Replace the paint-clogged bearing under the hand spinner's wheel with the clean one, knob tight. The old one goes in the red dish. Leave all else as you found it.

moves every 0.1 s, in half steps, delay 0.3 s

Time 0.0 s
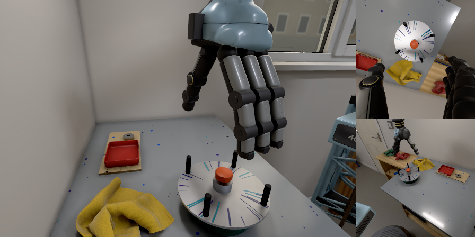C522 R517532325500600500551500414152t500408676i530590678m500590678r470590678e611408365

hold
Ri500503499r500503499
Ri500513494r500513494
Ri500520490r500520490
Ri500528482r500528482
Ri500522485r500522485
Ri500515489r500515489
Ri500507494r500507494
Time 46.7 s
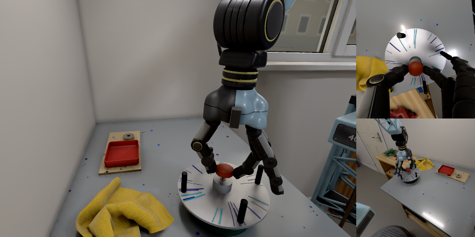C522 R526564333500600500597500475032t500471676i530595676m500526678r470598675e595417385

R513450513500502500500
R528456530500504500500
R550474554500506500500
R568490574500508500500
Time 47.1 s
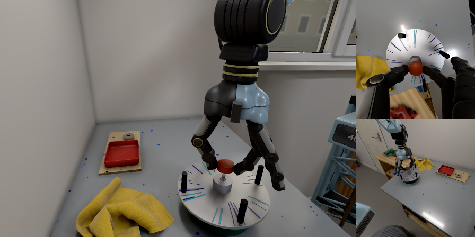C522 R527560333500600500597500475031t500472676i530595677m500526678r470598675e598416385

R580504582500508500500
R578514582500508498500e578474498
R572534576500508498500e548486504
R563558569500508498500e515498515
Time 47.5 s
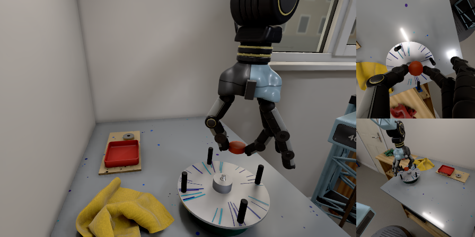C522 R536554343499600500596501471031t500472676i530595677m500526678r470598675e613409385

R548582554502508498500e472512526
R535598537502508498500
R521600520500508500500
R511590511500506500500
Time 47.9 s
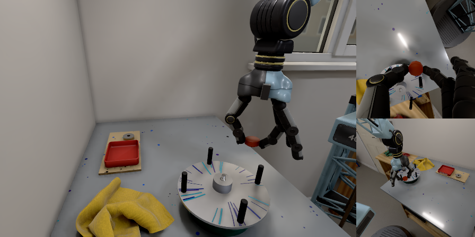C522 R551561358499600499594500466031t500472676i530595677m500526678r470598675e623405386

R504566504
R500546500502502500500
R500526500
R500514500
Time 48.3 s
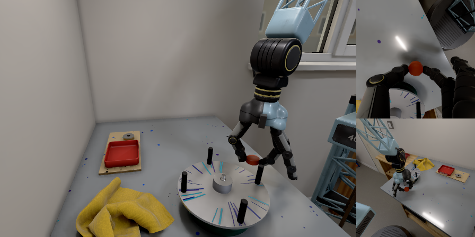C522 R556582364500600499592500461031t500472676i530595677m500526678r470598676e606413392

hold
R500504500
hold
hold
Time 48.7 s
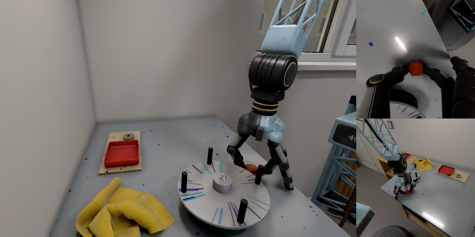C522 R556587364500600500592500460031t500472675i530595677m500526678r470598676e602415391

R500502500t500507498m500488497
R500500500500498500500t500501500m500499500
Rt500499500m500501500
hold
Rt500499500m500501500
R500496500m500501500
